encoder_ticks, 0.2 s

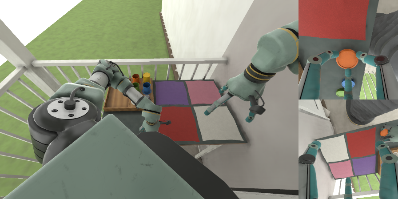R joints 97 16 -85 100 -122 118 136, 453 -13 341, 0 0 -100, 0 100 0, 142, tips 0 -82 147, 71 41 147, -71 41 147. L joints 60 50 -106 133 -160 93 -43, 278 209 45, 0 0 -100, -28 -96 0, 50, tips 0 31 146, 30 -17 146, -29 -17 146. Torso joints 453. Base. Head 41 53. Camera 79 50 702, 45 40 -80, 66 -75 0
3153,2225,1082,3185,665,3387,3591,142,0,-82,147,71,41,147,-71,41,147,2726,2611,845,3564,228,3104,1563,50,0,31,146,30,-17,146,-29,-17,146,453,0,0,2048,2517,2649

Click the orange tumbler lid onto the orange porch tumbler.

3153,2225,1082,3185,665,3387,3591,142,0,-82,147,71,41,147,-71,41,147,2774,2664,852,3564,295,3077,1478,35,0,20,143,16,-9,141,-15,-8,141,453,0,0,2048,2516,2648
